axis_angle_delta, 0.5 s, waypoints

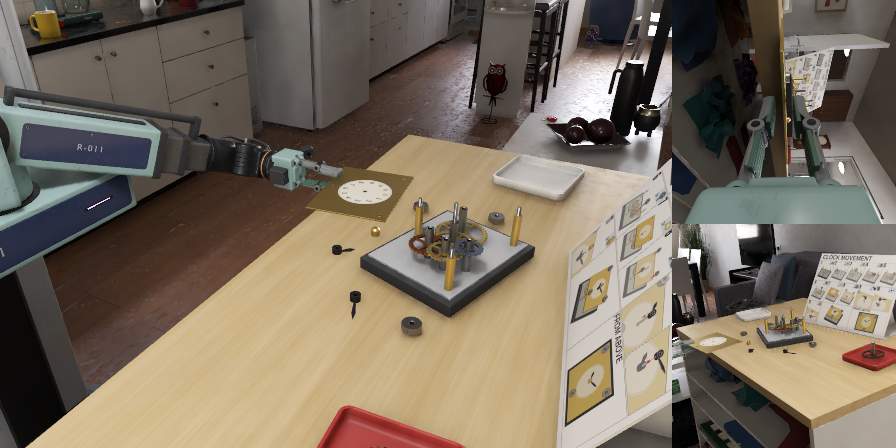R 471 449 1, 100 0 0, 0 0 100, 20. Base. Camera 996 -444 489, -44 75 -50, 87 50 -1

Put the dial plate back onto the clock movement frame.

position: 1.1 0.0 0.0; rotation: 0.07 0.96 0.26 0.1; gripper: 0.0
base: 0.0 0.0 0.0
